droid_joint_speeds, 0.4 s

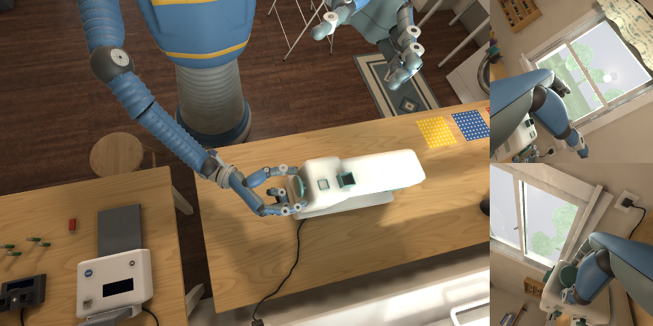R joints 76 3 48 48 100 -51 -77, 859 179 1008, 3 98 19, 100 -3 0, 53, tips 26 21 198, 26 128 200, 11 70 118, -19 65 105. L joints 147 55 28 141 -3 69 32, 688 272 1386, 79 -61 5, -61 -79 -1, 154, tips 26 17 196, 37 -167 199, 7 -168 200, -22 -169 194. Torso joints 335. Camera 998 -55 1722, -33 12 -94, 22 97 5

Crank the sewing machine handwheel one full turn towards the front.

[0.31, 0.25, 0.15, 0.70, 0.49, 0.78, 0.35, 0.66, 0.002, 0.003, 0.000, 0.000, 0.000, 0.000, 0.000, 0.000, 0.000, 0.000, 0.000, 0.003, 0.00, 0.00, 0.00, 0.00, 0.00, 0.00, 0.00, 0.00, 0.000, 0.000, 0.000, 0.000, 0.000, 0.000, 0.000, 0.000, 0.000, 0.000, 0.000, 0.000, 0.000]
